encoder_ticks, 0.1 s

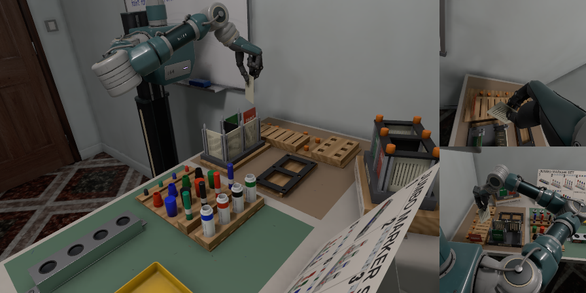R joints 89 37 -69 116 84 -72 21, 462 37 240, 2 2 -100, 52 85 3, 0, tips 15 38 124, 24 52 125, 6 53 125, -11 42 57, -22 41 52. Torso joints 649. Base. Camera 1071 -715 490, -64 62 -46, 72 69 -8
3059,2473,1259,3370,3005,1226,2289,0,15,38,124,24,52,125,6,53,125,-11,42,57,-22,41,52,649,0,0,2048

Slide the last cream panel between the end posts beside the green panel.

3040,2487,1286,3332,3091,1233,2123,0,15,46,122,23,48,124,6,48,123,-11,42,57,-21,40,53,649,0,0,2048
